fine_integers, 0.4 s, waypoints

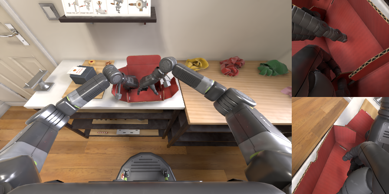R 492 -7 49, 0 -1 -100, -3 100 -1, 73, tips 19 -17 121, 12 98 125, 6 44 74, -10 40 66, -22 39 60. L 557 98 26, 41 24 -88, -21 96 17, 0, tips 21 -37 105, 19 -51 107, 7 -45 63, -10 -43 56, -22 -42 51. Base. Camera 103 0 537, 60 0 -80, -1 -100 0
49198,-674,4941,517,-31376,212,7279,1911,-1671,12102,1184,9843,12504,601,4372,7399,-956,3975,6644,-2150,3874,5966,55657,9783,2558,-2266,26720,2978,0,2068,-3669,10513,1924,-5113,10739,654,-4478,6263,-1011,-4316,5557,-2184,-4169,5069,0,0,0

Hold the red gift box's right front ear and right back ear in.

49536,-6372,12260,899,-31269,3099,7176,1532,-1327,12250,1484,10543,12404,602,4394,7417,-958,3984,6596,-2131,3917,5950,55744,9944,1494,-2194,26804,3167,52,2069,-5874,9092,2419,-3114,9065,653,-4482,6256,-1046,-4262,5571,-2141,-4108,5104,-18,-13,-3
